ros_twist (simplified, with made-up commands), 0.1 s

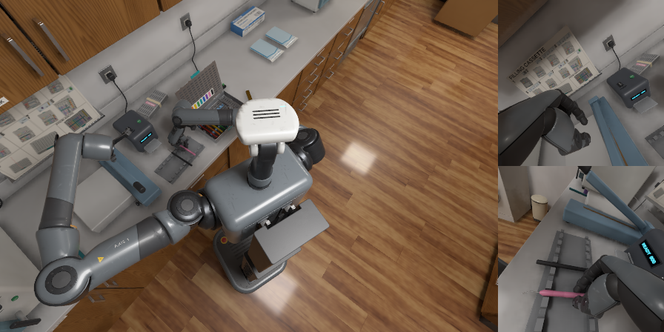R 543 96 22, -17 -22 -96, -3 98 -21, 0, tips 16 36 123, 24 56 125, 6 44 70, -13 41 62. L 458 368 313, 0 0 -100, -90 -43 0, 5, tips 16 -31 123, 25 -61 125, 6 -44 75, -13 -40 67. Base. Camera -150 187 1121, 36 -26 -90, -52 -85 4

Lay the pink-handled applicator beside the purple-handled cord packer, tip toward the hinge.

right_twist: {linear: {x: 0.000, y: 0.001, z: 0.010}, angular: {x: 0.00, y: 0.00, z: 0.00}}
right_gripper: {position: 0.001}
right_thumb: {thumb_x: 0.000, thumb_y: 0.000, thumb_z: 0.000}
right_index: {index_x: 0.000, index_y: 0.000, index_z: 0.000}
right_middle: {middle_x: 0.000, middle_y: 0.000, middle_z: 0.000}
right_ring: {ring_x: 0.000, ring_y: 0.000, ring_z: 0.000}
left_twist: {linear: {x: 0.000, y: 0.000, z: 0.000}, angular: {x: 0.00, y: 0.00, z: 0.00}}
left_gripper: {position: 0.005}
left_thumb: {thumb_x: 0.000, thumb_y: 0.000, thumb_z: 0.000}
left_index: {index_x: 0.000, index_y: 0.000, index_z: 0.000}
left_middle: {middle_x: 0.000, middle_y: 0.000, middle_z: 0.000}
left_ring: {ring_x: 0.000, ring_y: 0.000, ring_z: 0.000}
cmd_vel: {linear: {x: 0.000, y: 0.000}, angular: {z: 0.00}}
